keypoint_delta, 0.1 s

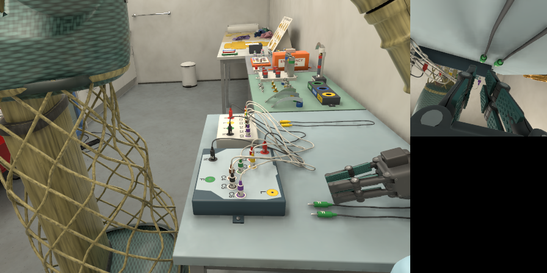R 256 368 479, -92 36 17, -18 0 -98, 19. Base. Camera 424, -3 43 90, 100 7 0

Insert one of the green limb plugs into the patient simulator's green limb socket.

R500501500499500500499500500 B500500500
